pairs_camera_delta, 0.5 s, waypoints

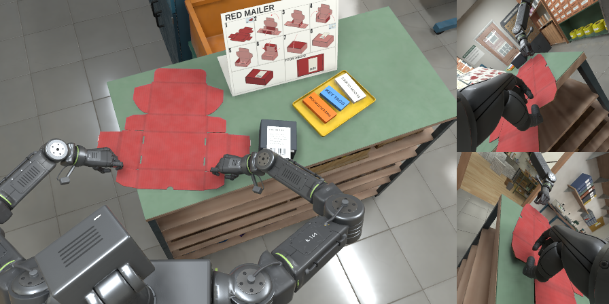R -21 79 1321, -27 38 88, -94 -30 -16, 6, tips 15 27 89, 14 55 92, 5 36 62, -8 34 56, -18 33 50. L -368 59 1307, 24 40 89, -96 23 15, 6, tips 15 -27 89, 15 -55 92, 5 -36 62, -8 -34 56, -18 -33 50. Base. Camera 1246, 2 -44 -90

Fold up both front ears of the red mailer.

R: position x=+4 y=+2 z=+5 rotation rx=+0.1 ry=+0.0 rz=+0.0 grip=+3 thumb thumb_x=+0 thumb_y=-2 thumb_z=+1 index index_x=+0 index_y=+0 index_z=+1 middle middle_x=+0 middle_y=+0 middle_z=-1 ring ring_x=+0 ring_y=+0 ring_z=+0 little little_x=+0 little_y=+0 little_z=+0 | L: position x=+18 y=+3 z=+4 rotation rx=-0.6 ry=-2.3 rz=+0.8 grip=+2 thumb thumb_x=+0 thumb_y=+2 thumb_z=+1 index index_x=+0 index_y=+1 index_z=+0 middle middle_x=+0 middle_y=+0 middle_z=+1 ring ring_x=+0 ring_y=+0 ring_z=+1 little little_x=+0 little_y=+0 little_z=+0 | base forward=+0 left=+1 turn_left=+0.0
